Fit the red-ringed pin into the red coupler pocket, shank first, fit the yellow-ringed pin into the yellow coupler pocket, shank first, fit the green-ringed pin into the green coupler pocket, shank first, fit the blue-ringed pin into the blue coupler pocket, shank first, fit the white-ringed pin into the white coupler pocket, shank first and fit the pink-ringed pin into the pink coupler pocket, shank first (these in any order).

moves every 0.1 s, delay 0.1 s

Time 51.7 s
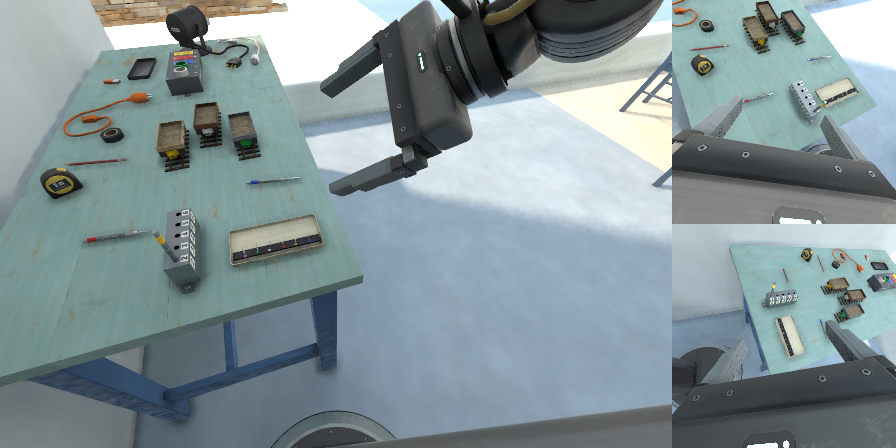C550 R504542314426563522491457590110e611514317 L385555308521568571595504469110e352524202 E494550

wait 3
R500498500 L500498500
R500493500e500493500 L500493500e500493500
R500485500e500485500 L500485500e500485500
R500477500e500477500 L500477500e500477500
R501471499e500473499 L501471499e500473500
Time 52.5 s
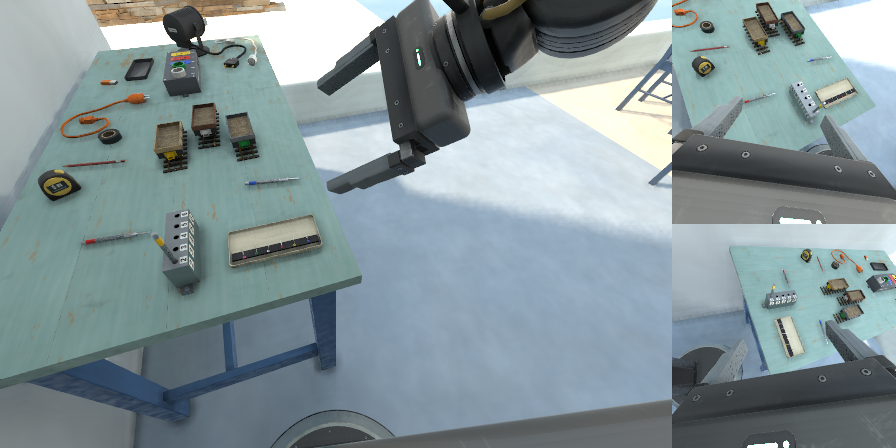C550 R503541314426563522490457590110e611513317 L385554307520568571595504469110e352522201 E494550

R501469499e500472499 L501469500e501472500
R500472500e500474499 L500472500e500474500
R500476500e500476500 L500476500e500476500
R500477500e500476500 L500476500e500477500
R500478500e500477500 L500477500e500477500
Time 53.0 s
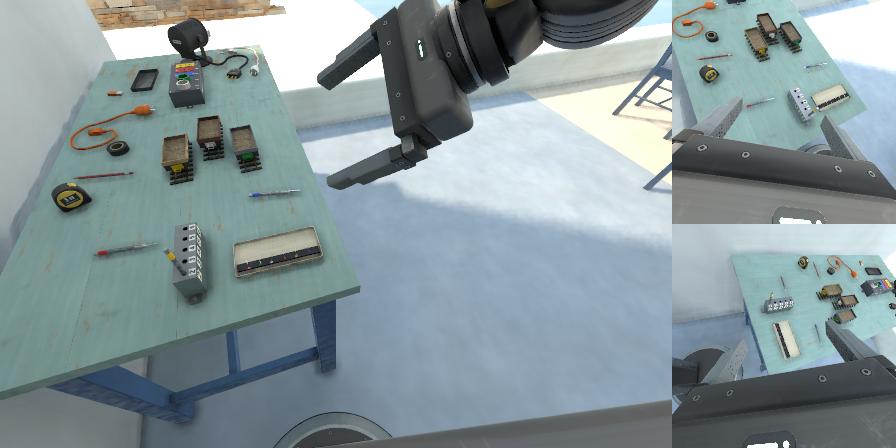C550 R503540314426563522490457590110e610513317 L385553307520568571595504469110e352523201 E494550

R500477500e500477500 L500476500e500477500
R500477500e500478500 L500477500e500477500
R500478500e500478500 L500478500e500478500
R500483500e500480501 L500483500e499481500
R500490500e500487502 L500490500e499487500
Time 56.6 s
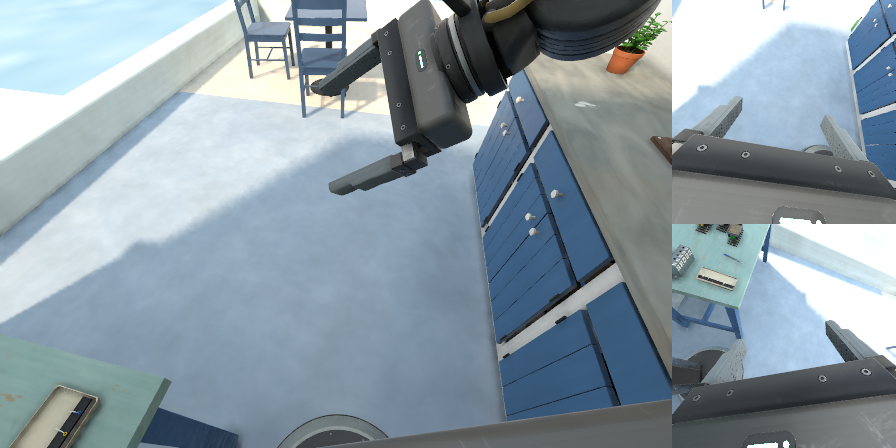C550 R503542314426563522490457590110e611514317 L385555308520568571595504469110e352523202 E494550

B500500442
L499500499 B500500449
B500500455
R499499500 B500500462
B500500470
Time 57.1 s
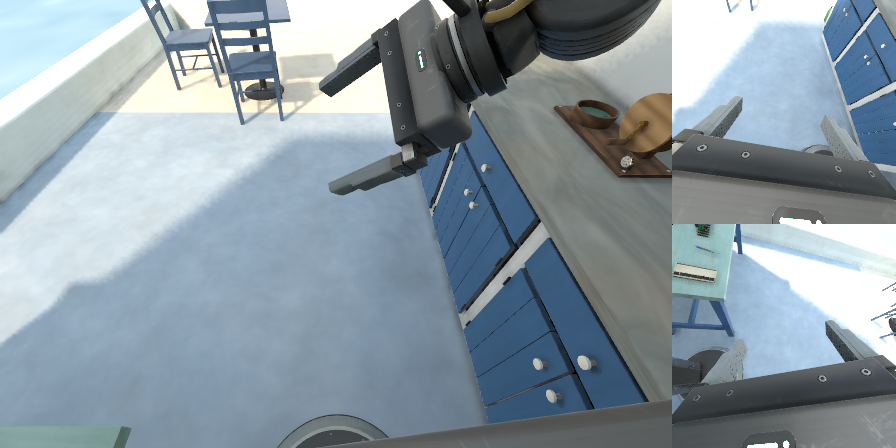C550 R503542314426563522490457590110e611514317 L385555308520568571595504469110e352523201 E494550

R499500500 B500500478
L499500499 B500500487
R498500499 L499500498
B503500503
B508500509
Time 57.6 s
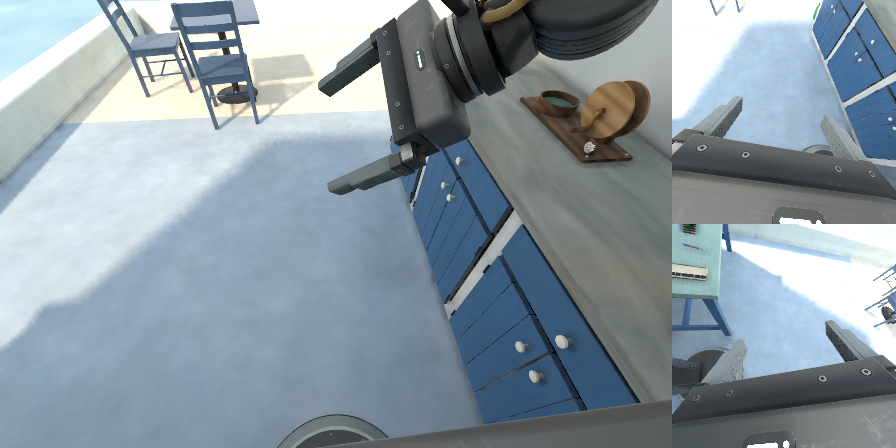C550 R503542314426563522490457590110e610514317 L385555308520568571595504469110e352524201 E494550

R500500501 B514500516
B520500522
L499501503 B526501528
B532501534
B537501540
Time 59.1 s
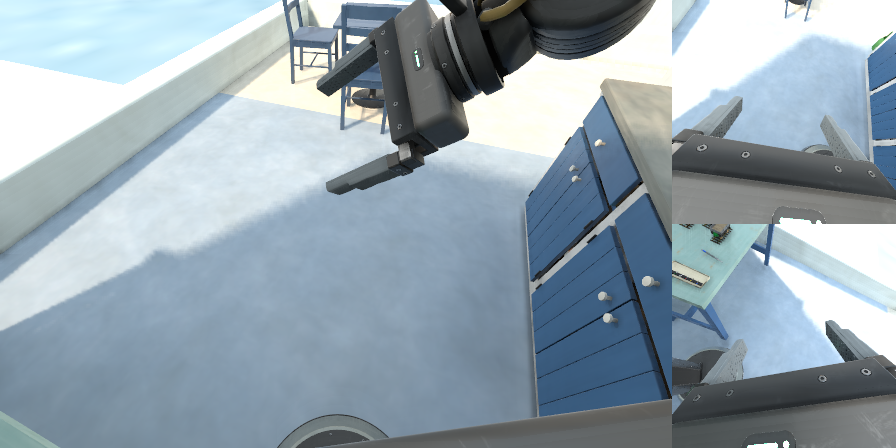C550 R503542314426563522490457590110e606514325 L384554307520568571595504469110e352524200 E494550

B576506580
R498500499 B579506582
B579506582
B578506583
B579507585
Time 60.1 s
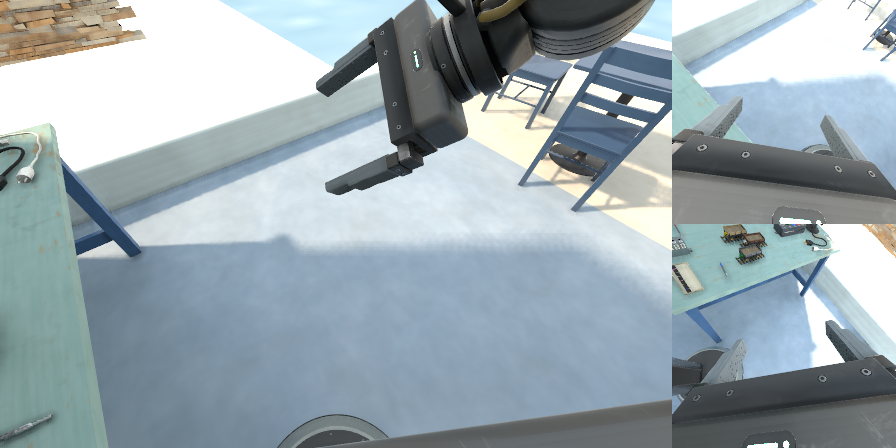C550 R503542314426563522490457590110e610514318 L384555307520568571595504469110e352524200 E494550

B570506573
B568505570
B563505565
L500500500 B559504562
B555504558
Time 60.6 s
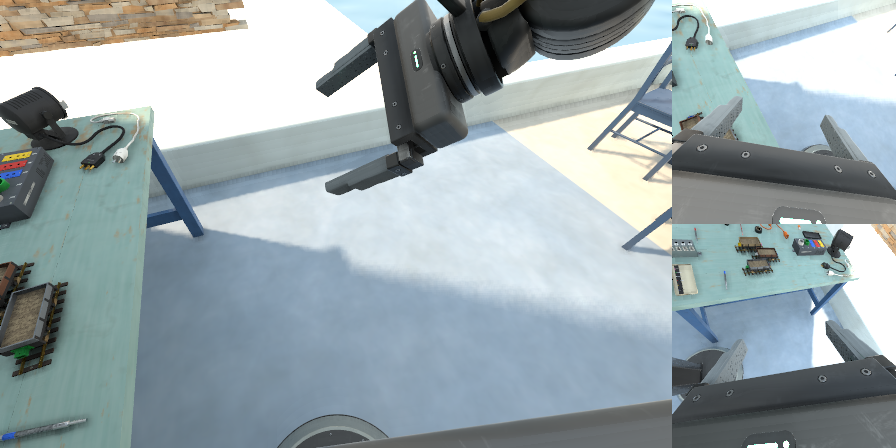C550 R503542314426563522490458590110e610514317 L384555307520568571595504469110e352524200 E494550

B551503551
B547503548
B542503541
R501500499 L501500500 B537502536
B531502528
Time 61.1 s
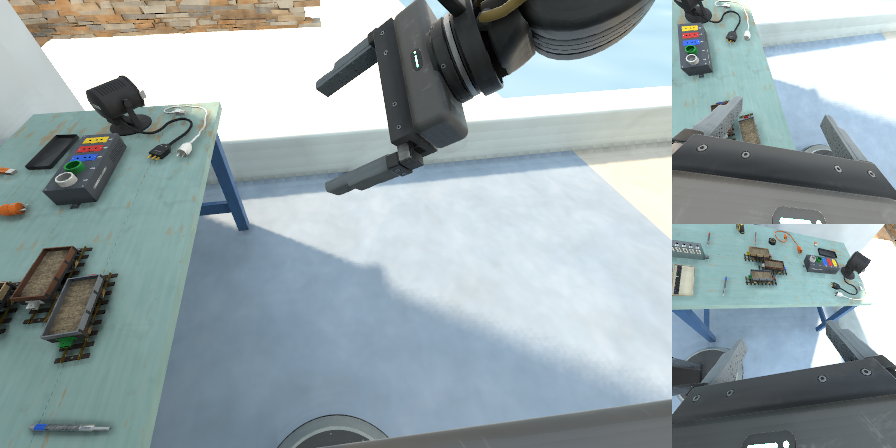C550 R503542314426563522490458590110e610514317 L384555307520568571595504469110e352524200 E494550

B525501522
B520501517
R502499498 L501499499 B515501511
L501499500 B509501507
hold
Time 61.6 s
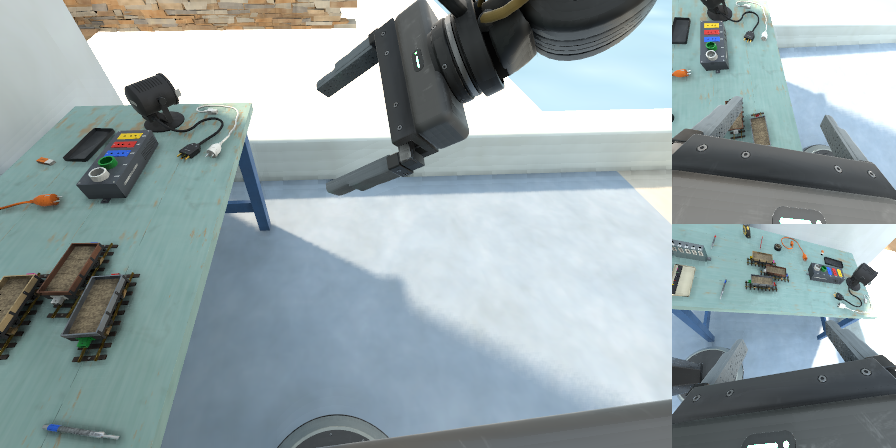C550 R503542314426563522490458590110e610514318 L384555307520568571595504469110e352524201 E494550

hold
hold
hold
hold
hold
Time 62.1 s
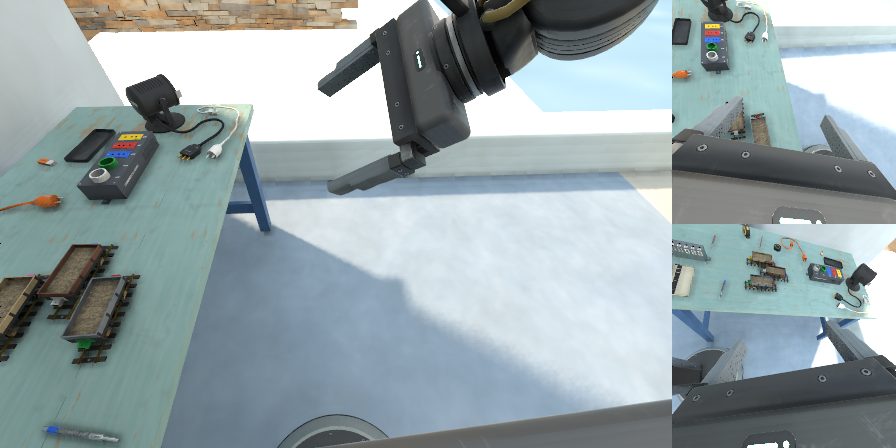C550 R503542314426563522490457590110e610514318 L384554308520568571595504469110e352524201 E494550

hold
hold
hold
hold
hold
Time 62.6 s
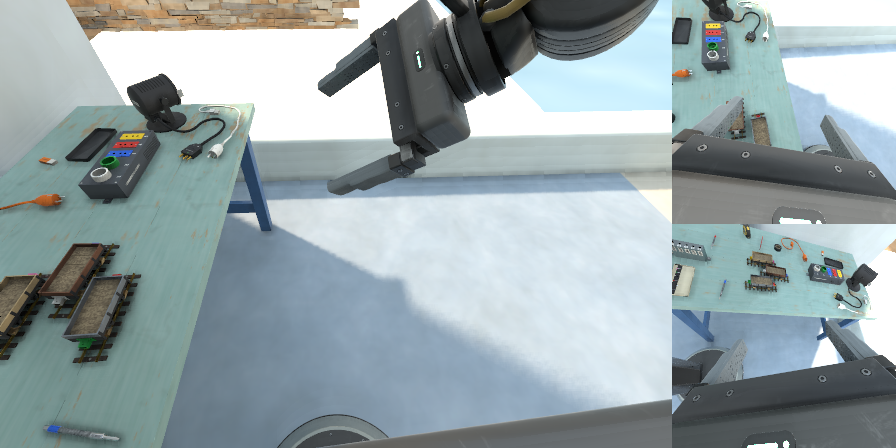C550 R503542314426563522490457590110e610514318 L384554307520568571595504469110e352524201 E494550

B500500500
B503500504
B509500515
B516500528
L498501501 B524501539
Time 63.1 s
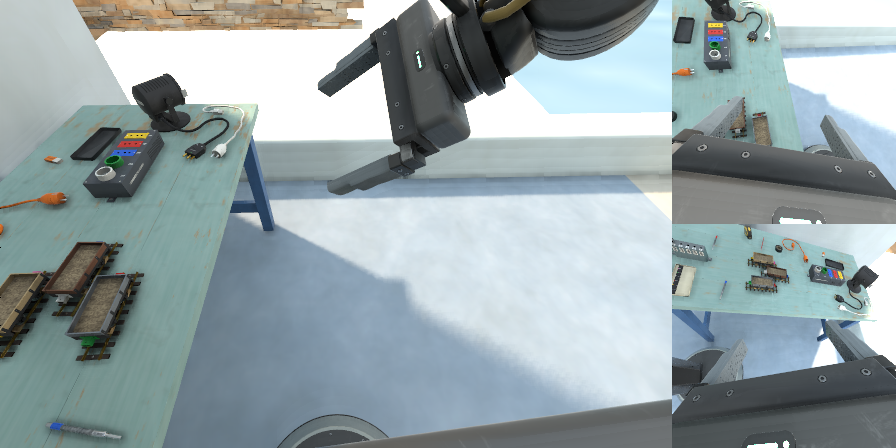C550 R503542314426563522490457590110e610514318 L384554308520568571595504469110e351524202 E494550

R497501503 B531501548
B538501557
L499501501 B542502564
B544502572
R499500500 B545502575
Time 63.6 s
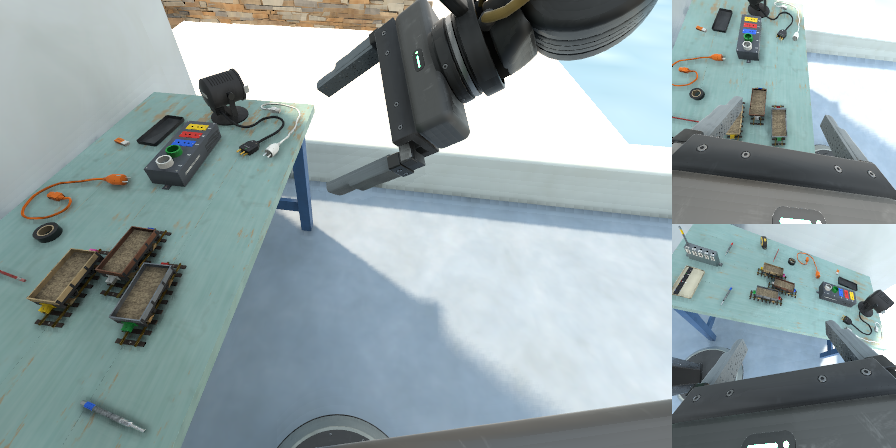C550 R503542314426563522490457590110e610514318 L384554307520568571595504469110e352524201 E494550

B545502576
B544502575
B540502569
B536502562
B529501552
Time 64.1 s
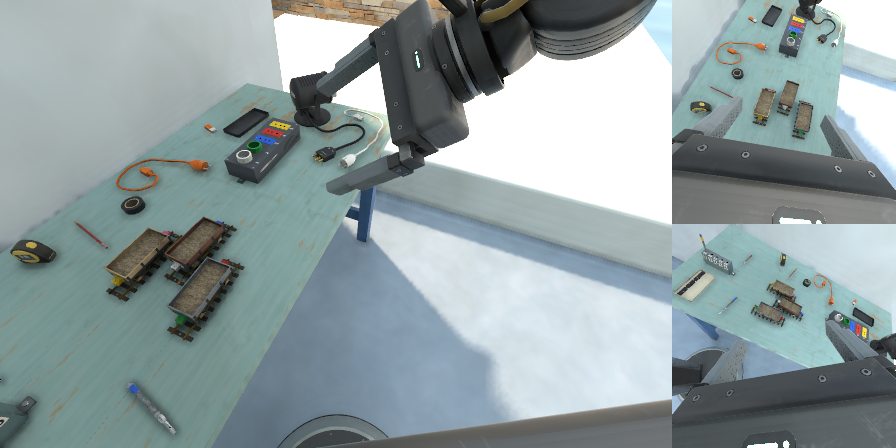C550 R503542314426563522490458590110e610514317 L384555307520568571595504469110e352524200 E494550

B522501539
L501499498 B514500526
B507500514
R503499498 L503499500 B502500509
B500500514
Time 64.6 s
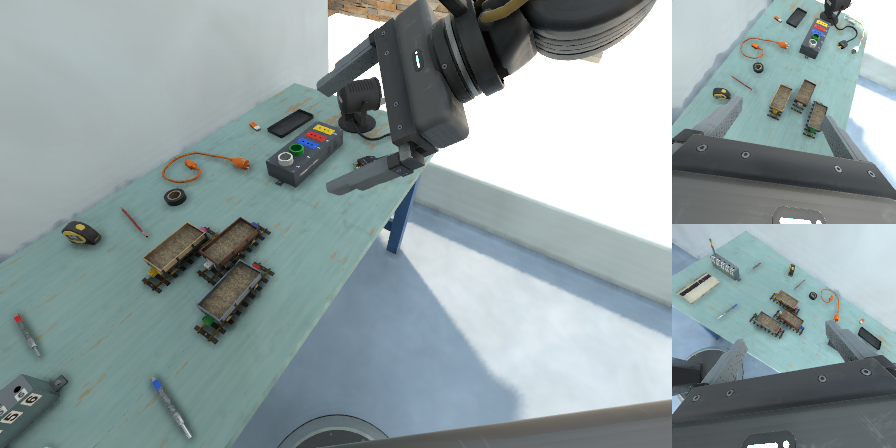C550 R503542314426564522490458590110e611514318 L384555307520568571595503469110e352524200 E494550

B499500525
R498500500 L498500499 B499500535
B500500544
B500500552
R499500500 L499500499 B500500559
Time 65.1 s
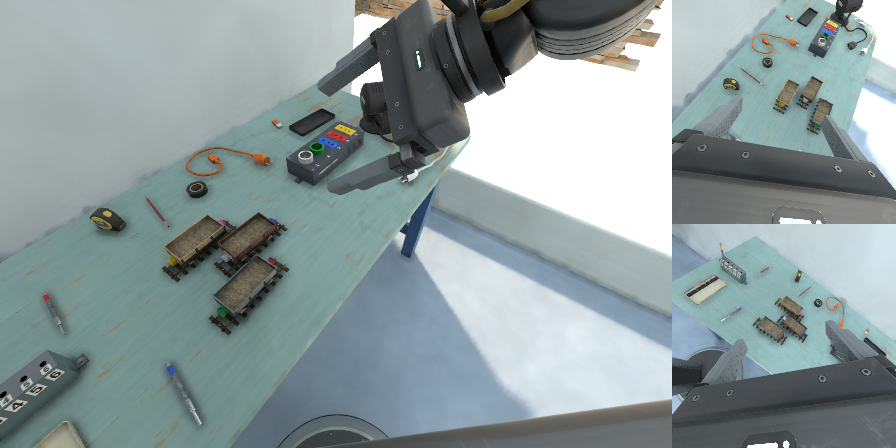C550 R503542314426563522490457590110e610514318 L384554307520568571595504469110e352524201 E494550

B500500566
B500500572
B500500576
L499500499 B499500581
B499500584
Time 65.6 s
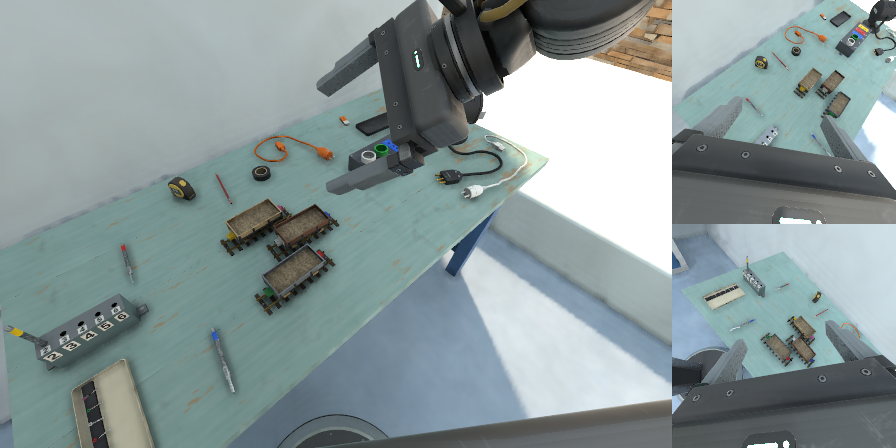C550 R503542314426563522490457590110e610514318 L384554307520568571595504469110e352524200 E494550

R500500499 B500500586
B500500587
B500500586
B499500585
B500500582
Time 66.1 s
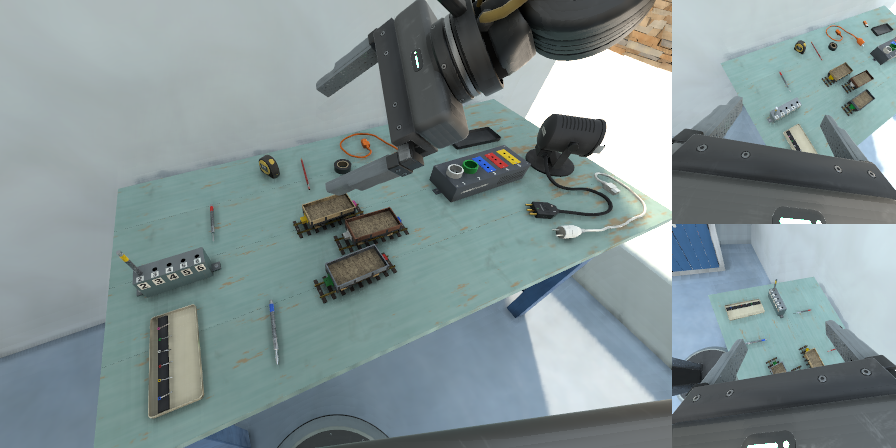C550 R503542314426563522490457590110e610514318 L384555307520568571595504469110e352524200 E494550

B500500577
B500500572
B499500565
B499500558
L501500500 B500500549
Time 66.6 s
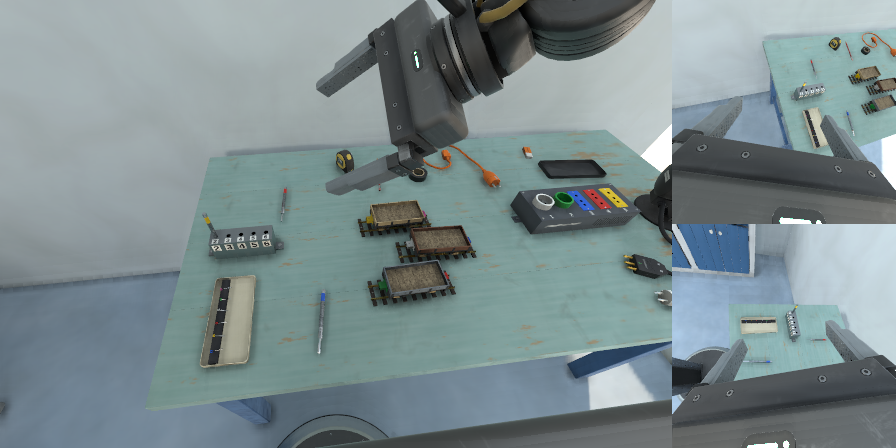C550 R503542314426563522490458590110e610514318 L384555307520568571595504469110e352524200 E494550

B500500541
L502500501 B500500532
R502500501 B500500522
L502500501 B500500512
hold
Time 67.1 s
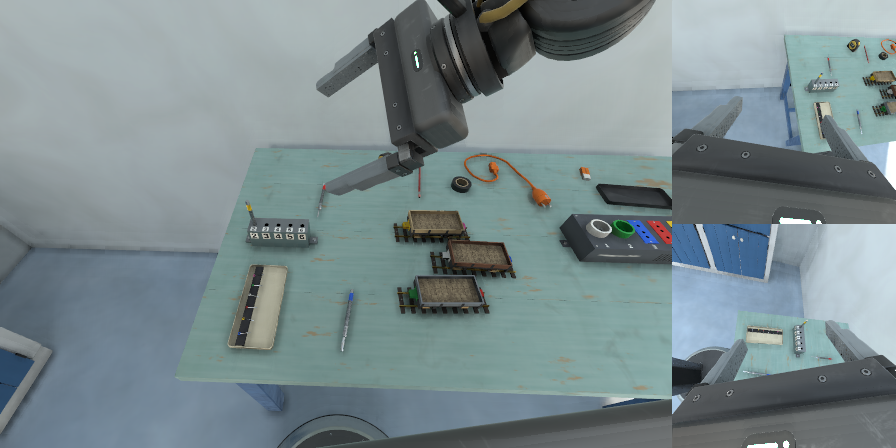C550 R503542314426563522490457590110e610514318 L384555307520568571595504469110e352524200 E494550

hold
R501500500
hold
hold
hold
Le495513507
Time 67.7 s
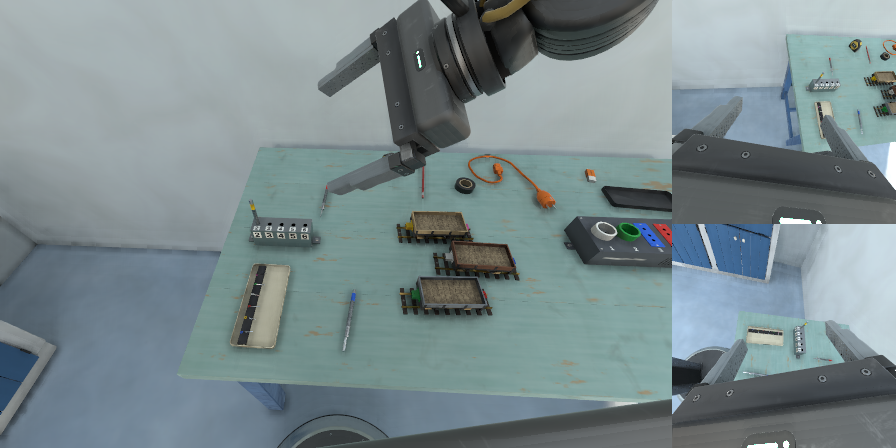C550 R503542314426563522490457590110e611514318 L384555307520568571595504469110e352524201 E494550

Le490526515
Le488533521
Le490530523
Le492526522
Le494522521
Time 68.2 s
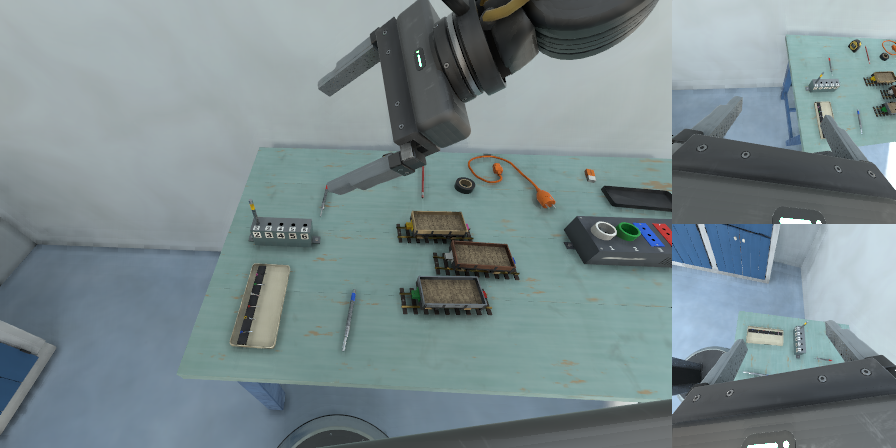C550 R503542314426563522490457590110e611514318 L384554307520568571595503469110e348534207 E494550

Le496516516
Le497512513
hold
L500500500e498505508
Le498504507
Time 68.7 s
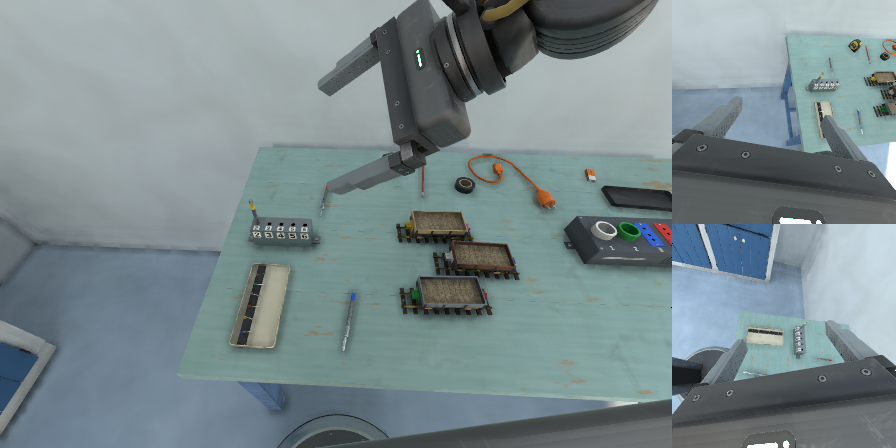C550 R503542314426563522490457590110e611514318 L384554307520568571595504469110e346541214 E494550

hold
Le498503504
hold
hold
hold
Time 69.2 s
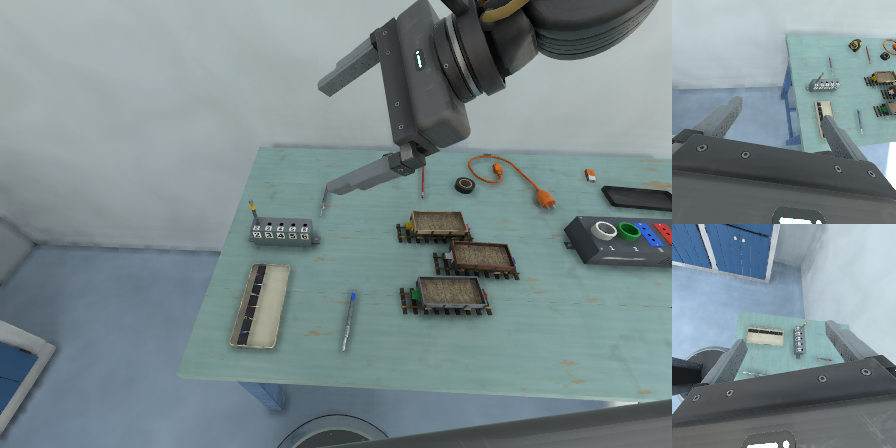C550 R503542314426563522490457590110e611514318 L384554307520568571595504469110e346543216 E494550

hold
Le499502503
hold
L500499500
hold
hold
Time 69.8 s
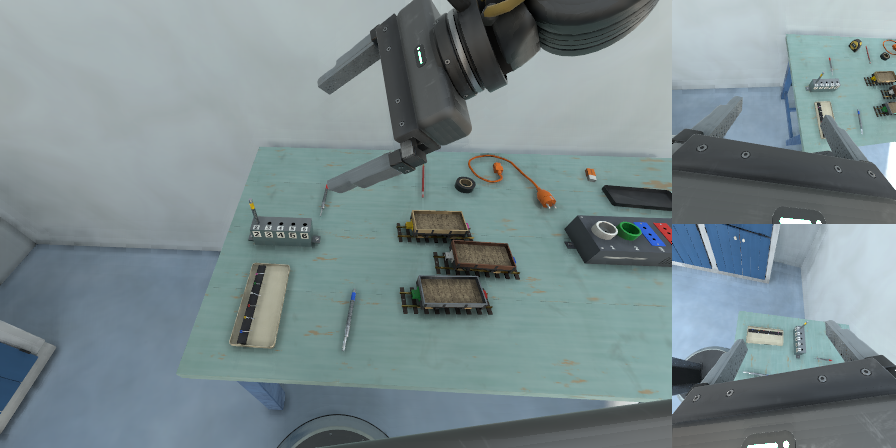C550 R503541314426563522490457590110e611514317 L384554307520568571595503469110e346543217 E494550

hold
R503508504496502499460 L505507502499497498460
R506517508491503498460 L510516505497493494460
R509528513486505496460 L518527510495489490460
R512534517483507495460 L524533513493487488460e499499516
R513538519481508495460 L530537514491486487460e500500527
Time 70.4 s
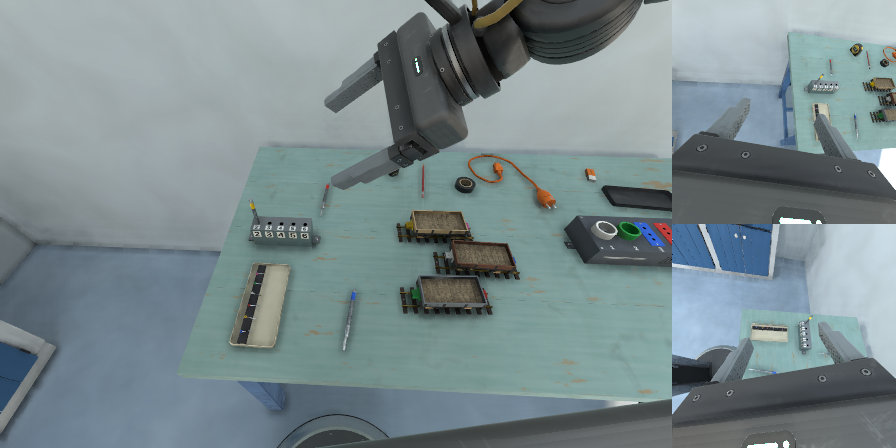C550 R505546317428567518492466594084e612518319 L388559309519569570597496477083e346543218 E494550

R513539518480508495460 L533539513490485487460
R513540517479508495460 L536540513490485488460
R512537516481508495460 L537538512490485490469e504500551
R509528513486506496468 L529528509492489493500e506465526
R506518508491504497500 L519517505494493496500e506459512
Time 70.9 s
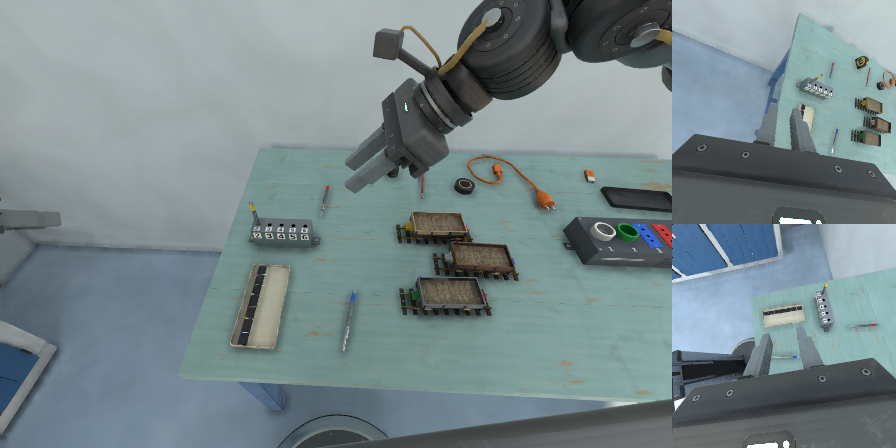C550 R510564324435576505502495600034e614531321 L401577315518574564597477500018e346546237 E494550

R504509504494502498500 L514511502496495497500e505457503
R503509501495502498500 L512514499495495497500e508455504
R502509503495502499500 L511512501495495497500e511453506
R503510505495502499500 L509512502496495498500e512456506
R504510506495502499500 L510511502496495498500e513463511
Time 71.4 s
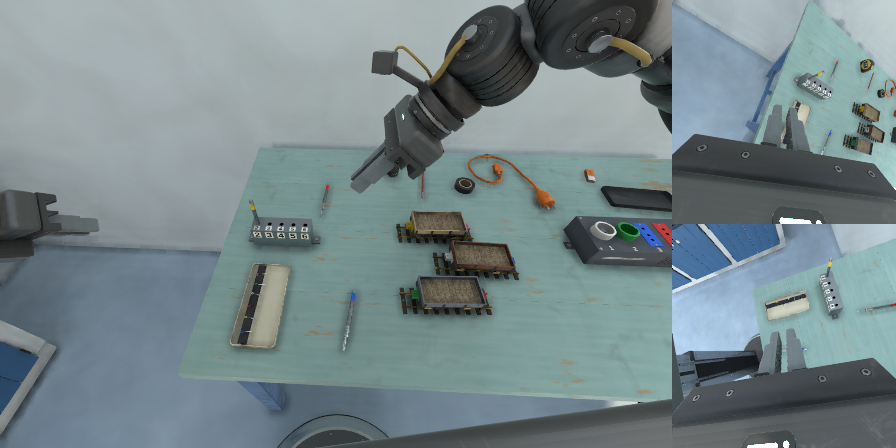C550 R513572328438579497508510599009e614535322 L411584318517579559595470513008e350527242 E494550

R504511505495502498500 L512512501496495498500e517462516
R505517506492504497500 L520518502494493497500e530448532
R506523509488505497500 L526523503492490496500e541448548
R509530513485506496500 L534529504489488496500e545465564
R511535516482507496500 L541534504487486497500e546490576
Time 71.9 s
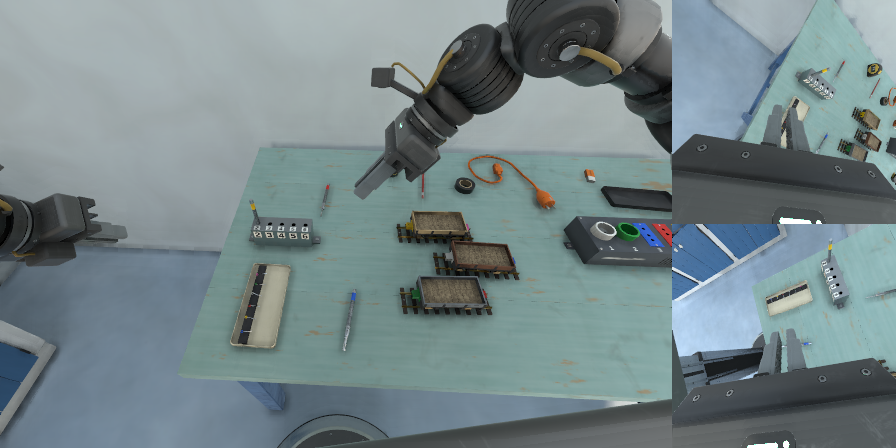C550 R514577331441580492513519597009e614539323 L417590319515582555592468523008e362505254 E494550

R511538516481508495500 L545538503486485498500e551507583
R509538515480508494500e493512504 L545539501486483499500e556517582
R509538513480508494500e491507505 L543539499487483500500e560524575
R509537513481508494500e488508506 L541538498488482502500e566523566
R509538512481508495500e486516507 L539538497489482504500
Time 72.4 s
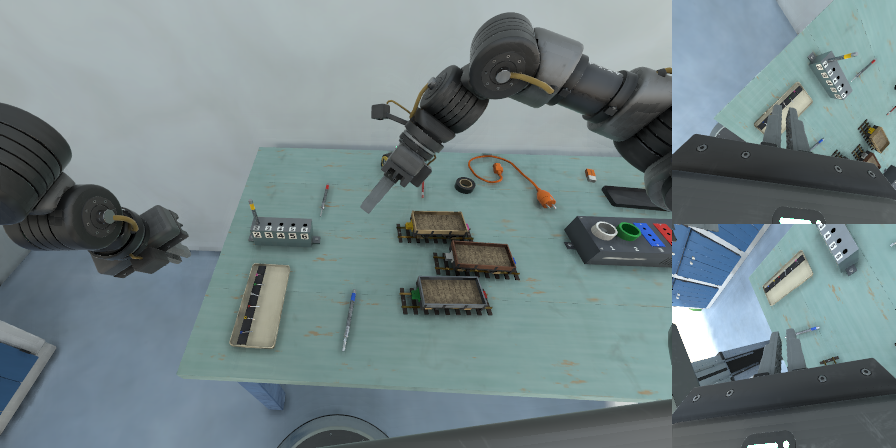C550 R519595338445579472527548583009e611545325 L438608320505593538580474554008e386507290 E494550

R508540512480508495500e482513508 L537538497490481505500
R507540510480508495500e480511508 L532537498492481507500
R504540508481508494500 L528534498493481507500
R501536504483507495500 L523531500495481508500
R498530501486506496500 L519530502498480509500
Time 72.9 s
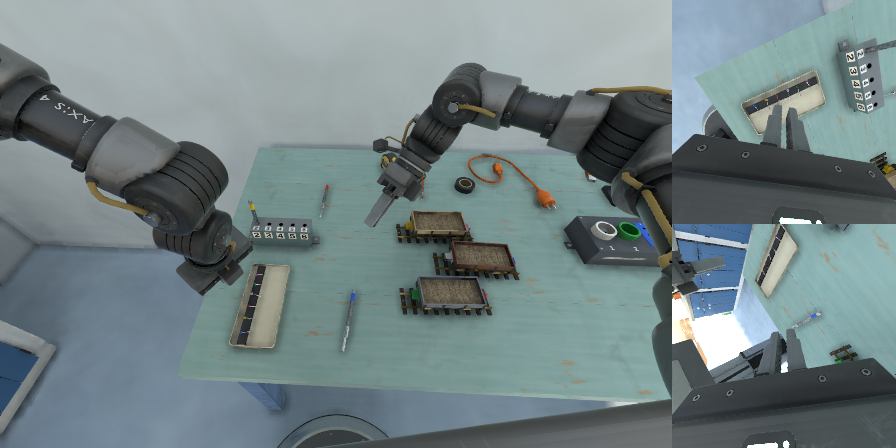C550 R522614343447572455542569560009e601551328 L454626319487597522561491578008e419517311 E494550

R497519499491504497500 L514531506500480509500
L511533509502481509500
L506533510504483508500
L502531509505486506500
R500499500500500500500 L499523507504491504500
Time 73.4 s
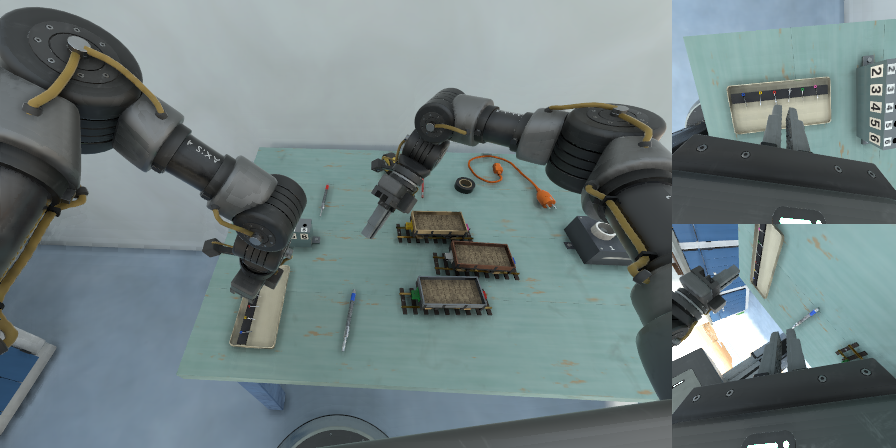C550 R522623343447567448548574547009e595557330 L460640321470594514537498593008e442532318 E494550

L498513504
R500500500
hold
hold
hold
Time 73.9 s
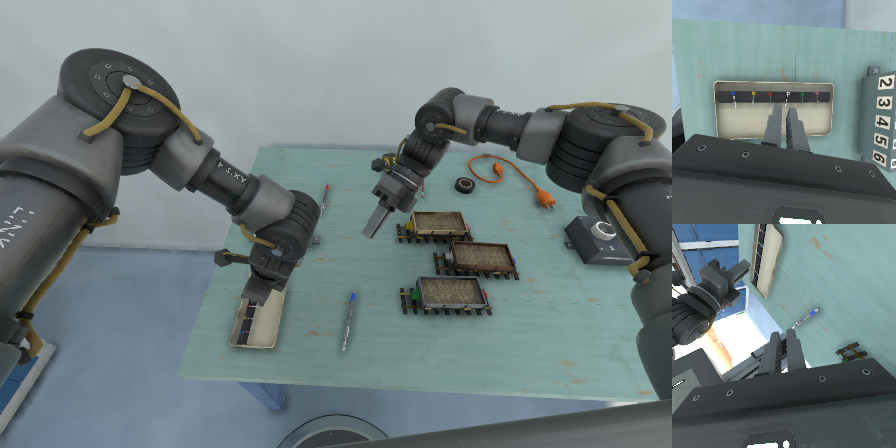C550 R522622343447567448548574547009e595556330 L460648324464592514527496596008e446538319 E494550

hold
hold
L499506502499499500500
L497513504
L495522506498500501500e495525502
L494527507497500501500e493530502
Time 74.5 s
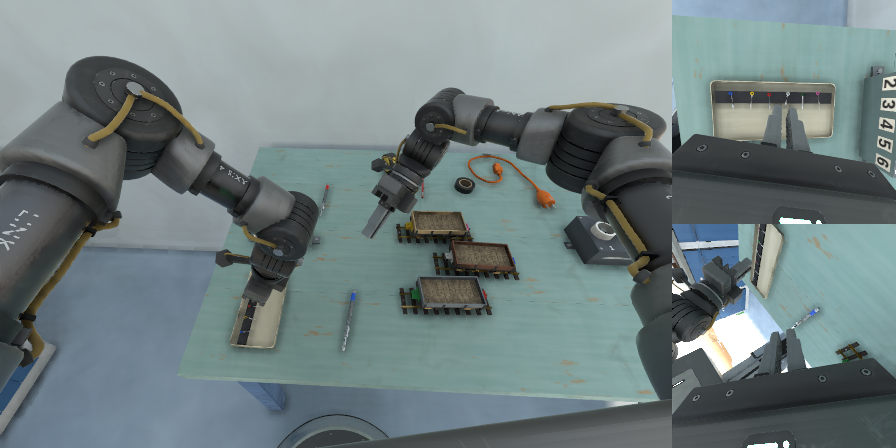C550 R522622343447567448548574547009e595556330 L460651325464592513526497596008e446540319 E494550

L495525506497500501500
L496519504
L499511501
L500505500500500500500
L501502499
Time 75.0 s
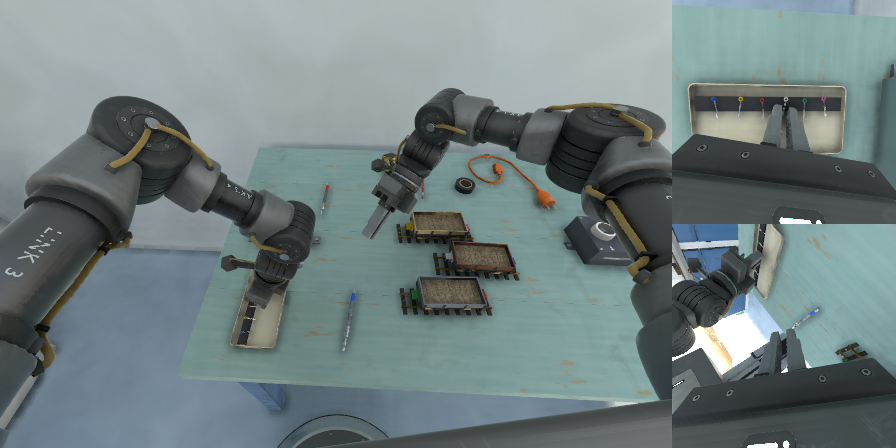C550 R522623343447567448548574547009e595557330 L458660327462592510526500596008e445551319 E494550

hold
hold
hold
L500499500500500500497
hold
hold
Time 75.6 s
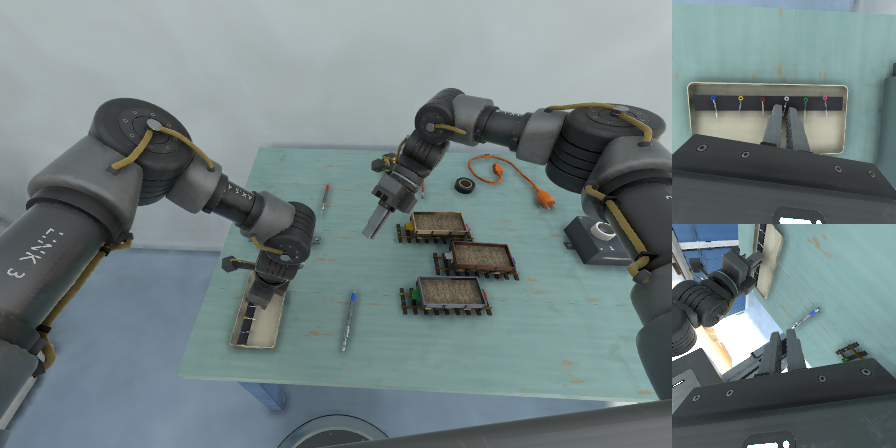C550 R522623343447567448548574547009e595557330 L458660327462592510526500596008e445551319 E494550

hold
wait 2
L500498500
L500495500
L500489500
L500484499
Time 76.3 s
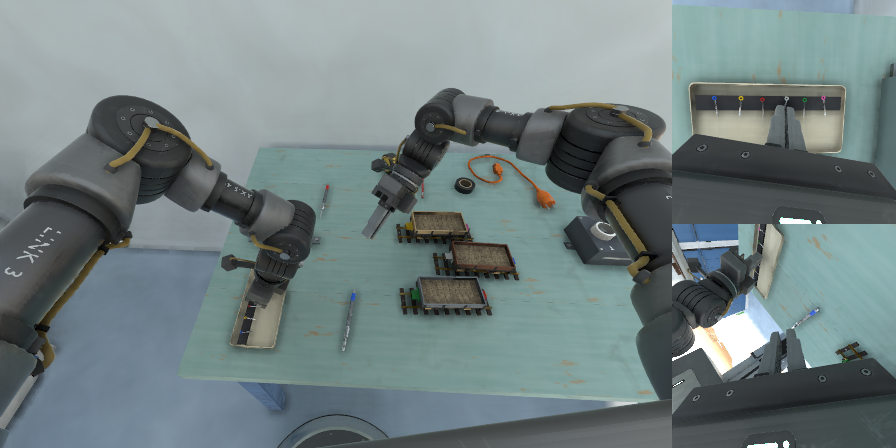C550 R522623343447567448548574547009e595557330 L458659327462592510526500596001e444550319 E494550

L499483500
L500485500
L500491500
hold
hold
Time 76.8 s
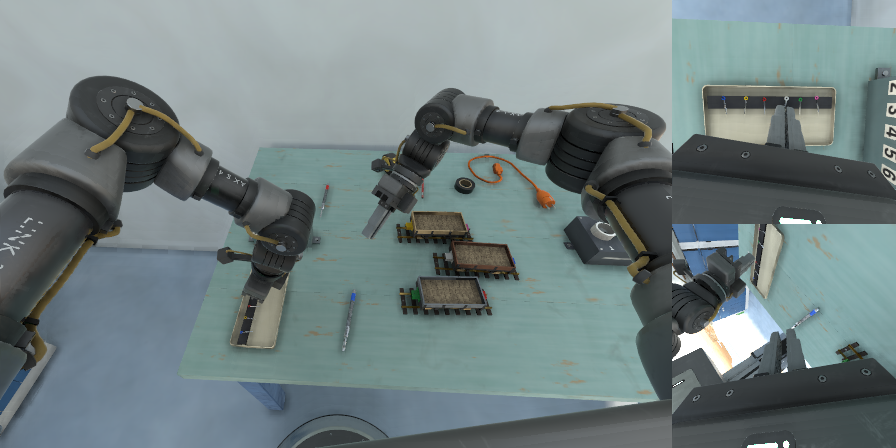C550 R522623343447567448548574547009e595557330 L458653327463592510527500596001e443545319 E494550

hold
R499500499 L501497500500504499500
R499501498 L503494500500509497500
R498502498 L508491500501515495500
R497503498 L512491500501518493500
R497503497 L515492501502521493500
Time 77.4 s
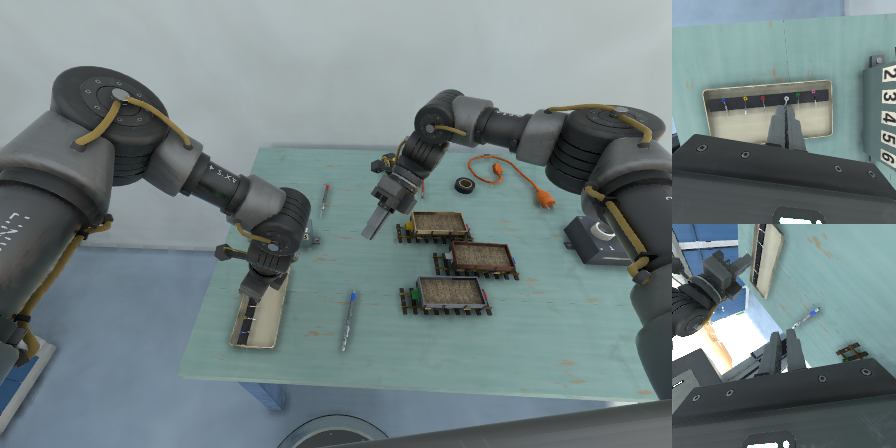C550 R522623343447567448548574547009e595557330 L460651327468593515539498592001e441543319 E494550

R497503497 L516493501503521493500e484497499
R498502497 L516494500503522494500e485503500
R497502498 L517494500504521494500e487502500
R497502498 L517494501504521495500
R497505497 L518496499505521495500
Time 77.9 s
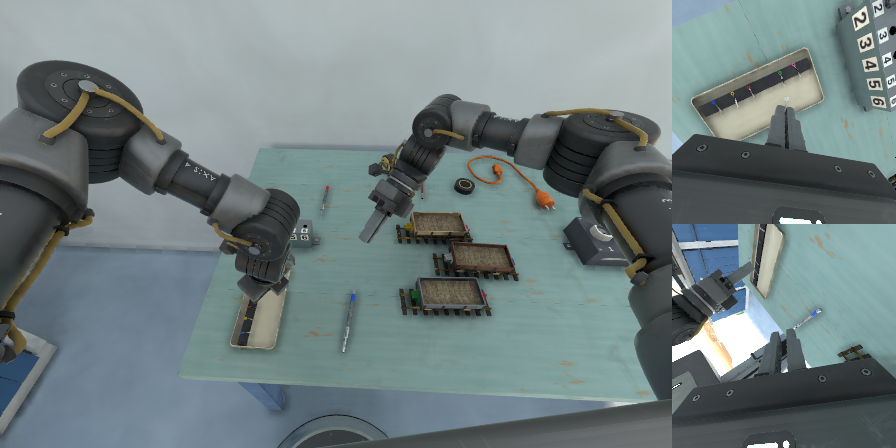C550 R520625342447567448548574547009e595559330 L468648327485595528567489573001e435541319 E494550

R498503497 L518495500506521495500
R498502498 L518495500507521495500
R498503497 L517496500507521496500
R497503497 L518495500508521497500
R497503497 L517495500508521497500
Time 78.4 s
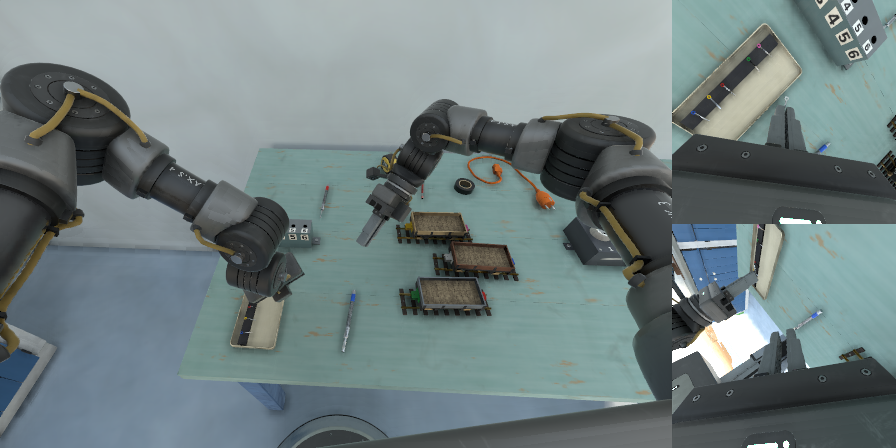C550 R519627340447567448548574547009e595560330 L476646327503592540586478545001e431542319 E494550

R497502498 L518495500509521497500e491504500
R497502498 L518496500510520498500e491506498
R497503497 L518496500511520498500
R498503497 L518495500511519499500
R498503498 L517495500511519499500
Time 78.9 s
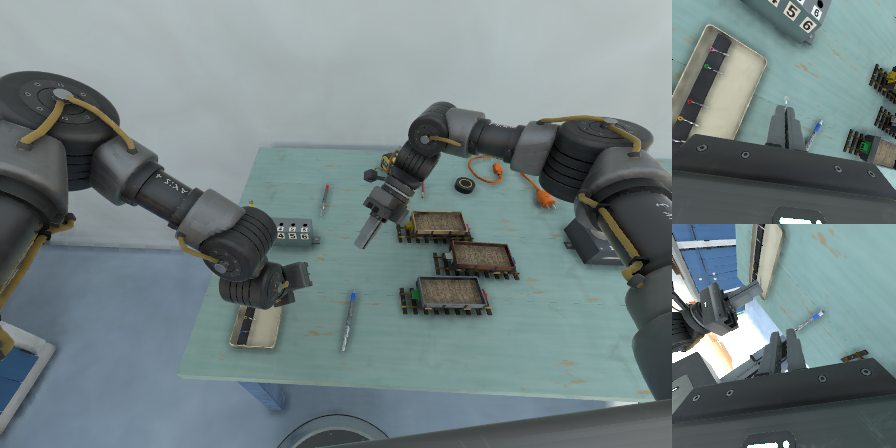C550 R518627339447567448548574547009e595561330 L484643327521584549595470510001e427544318 E494550

R497502498 L518495500512519499500
R497502497 L518496501513519499500
R497503497 L518496500513518499500
R497503497 L519496500514518499500e463537489
R498503497 L519495500515518499500e460545483
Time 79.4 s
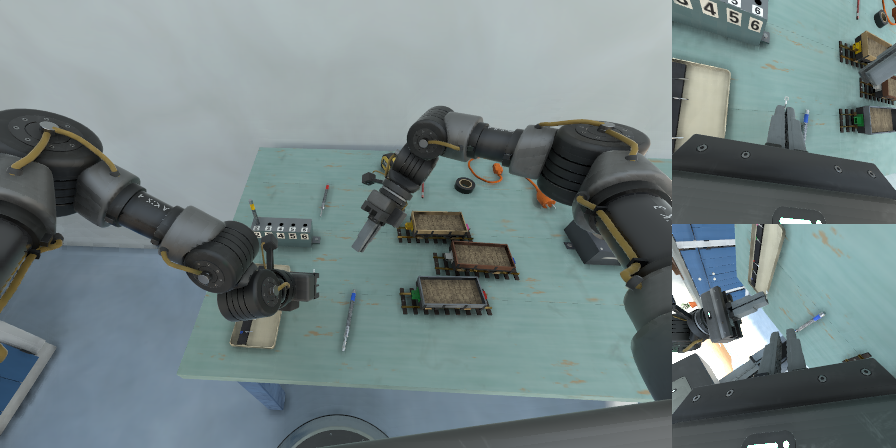C550 R517628338447567448548574547009e595562330 L492641328536575556593471479001e417553316 E494550

R497503497 L518495500515517500500e465549480
R497503497 L517494501516516500500e472544481
R497503498 L518494501517516500500
R498503498 L518494502518515500500e486542482
R499502498 L518494502517514500500e488544479
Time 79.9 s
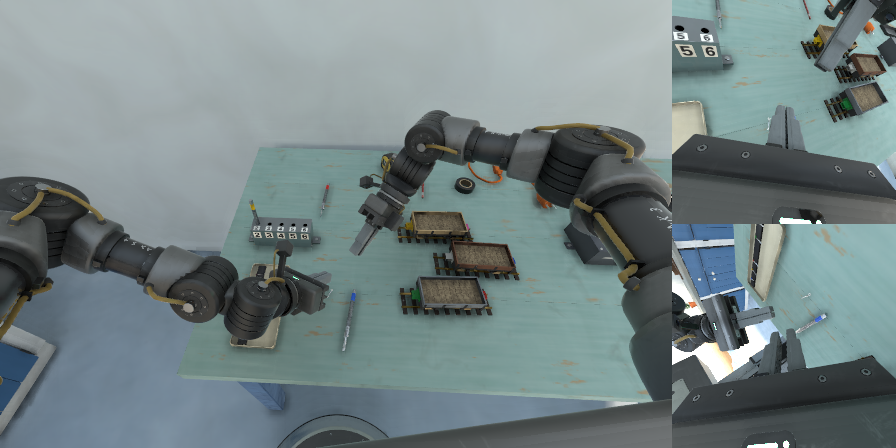C550 R515630337447567448548574547009e595564329 L501639328552559561583482446001e404572309 E494550

R499501498 L511496502511509499500
hold
L501499500502501499500
hold
L501500500
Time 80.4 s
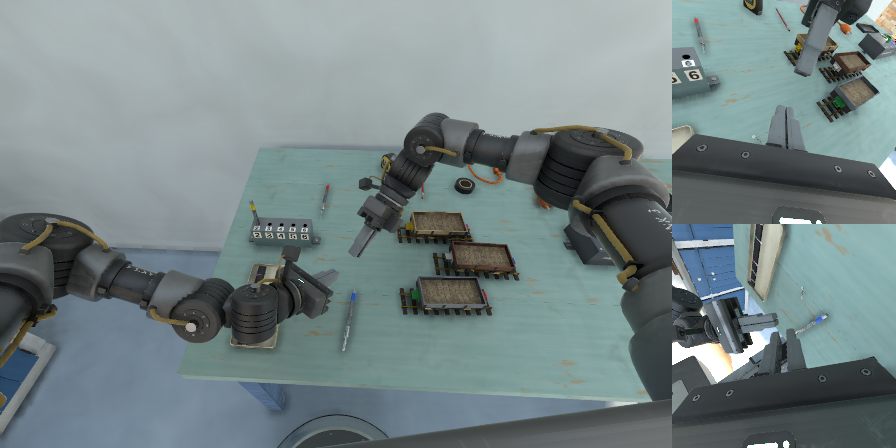C550 R515631336447567448548574547009e595564329 L505638329559551563577490436001e401583304 E494550

R500500500
R502497502 L499500499499499500509
R509491507 L497499498496496501500
R519483513 L496499496492493502500
R531479517 L495498494489490502500
R537479517e513474499 L494499493487488503500
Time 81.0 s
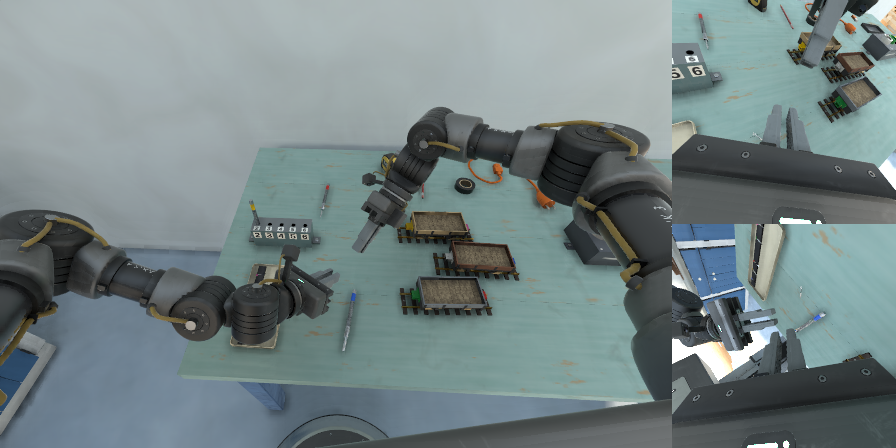C550 R518628339447567448548574547009e596562329 L504638328556555563579488440009e402581305 E494550

R534486513e513476498 L493500495487488503500e533454525
R526492508 L492502499487487503500e543453526
R515498503 L493507502486487504500
R507499501 L494510504485486504500
L496512505485485504500
